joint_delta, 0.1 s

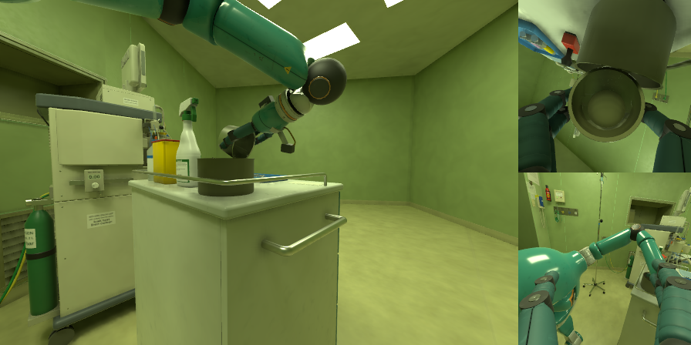R joints 86 31 6 100 131 -91 61, 366 -50 1258, -52 85 -7, 84 52 14, 126, tips 0 -75 146, 12 74 147, -12 74 147. L joints 148 68 -133 111 -104 115 -112, 479 441 1050, 0 94 -35, -97 -8 -22, 71, tips 0 47 145, 12 -43 146, -12 -40 147. Torso joints 404. Camera 164 64 999, 71 70 -5, 70 -71 0

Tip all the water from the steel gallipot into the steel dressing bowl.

L502509506494506494499485t500488500i500510499m500510499
